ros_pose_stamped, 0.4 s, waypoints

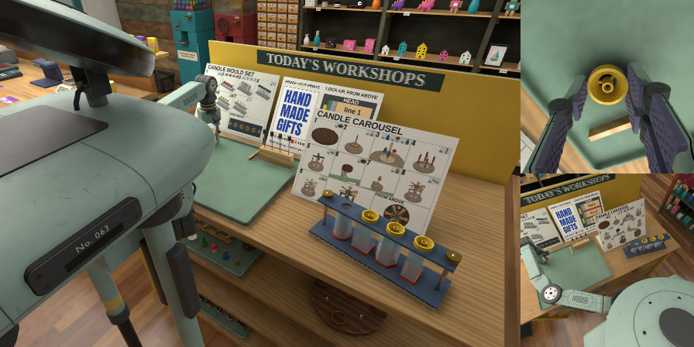R 807 315 34, 0 0 -100, -87 50 0, 38. Base. Camera -120 -442 652, 72 40 -56, 48 -88 -2
pose: {position: {x: 0.8075, y: 0.3151, z: 0.0337}, orientation: {x: -0.501, y: 0.865, z: 0.000, w: 0.003}}
gripper: {position: 0.0382}
base: {forward: 0.0000, left: 0.0000, turn_left: 0.000}

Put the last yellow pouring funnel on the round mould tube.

pose: {position: {x: 0.7864, y: 0.2629, z: 0.0670}, orientation: {x: -0.501, y: 0.865, z: -0.002, w: -0.001}}
gripper: {position: 0.0287}
